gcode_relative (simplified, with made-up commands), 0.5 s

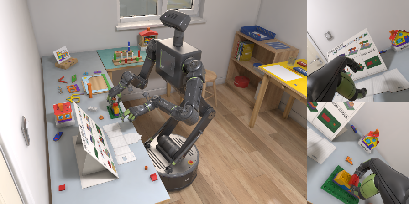R 424 -145 89, -3 -13 -99, 98 -21 0, 26, tips 16 25 124, 24 66 125, 6 66 125, -11 43 56, -22 42 50. L 456 97 113, 55 -16 -82, -83 -5 -55, 54, tips 15 -12 124, 23 -81 126, 7 -81 125, -10 -40 66, -21 -39 59. Base. Camera 1033 1226 1109, -47 -68 -56, -84 54 3

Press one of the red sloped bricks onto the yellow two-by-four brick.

T1 G91 G1 X0.2 Y-0.2 Z-4.7 A0.0 B0.0 C0.0 S11.6
T2 G91 G1 X0.0 Y0.0 Z0.0 A0.0 B0.0 C0.0 S54.0
